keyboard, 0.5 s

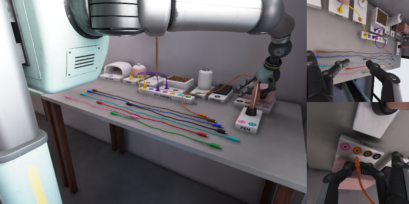R 485 317 844, 4 93 37, -99 -3 17, 4, tips 0 -13 143, 23 87 141, 0 9 146, -23 89 140. L -277 156 1056, 56 83 2, 73 -48 -48, 40, tips 0 29 145, 23 -102 130, 0 -28 147, -23 -99 132. Base. Camera 1180, 0 39 92, 100 1 0

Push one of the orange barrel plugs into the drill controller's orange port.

R> d1 f3 x4 L> d1 ring 0 1 1
